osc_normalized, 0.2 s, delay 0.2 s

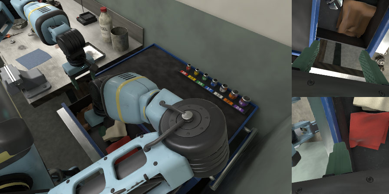R 271 -66 196, -26 0 -96, 96 -1 -26, 0. L 351 173 228, 0 7 -100, -100 -2 0, 73. Base. Camera 188 -381 761, 44 45 -78, 73 -69 1

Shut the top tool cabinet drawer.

[-0.218, 0.028, -0.073, -0.004, 0.069, 0.000, 1.00, 0.144, 0.026, 0.113, -0.025, -0.009, 0.110, -0.33, 0.000, 0.000, 0.000]
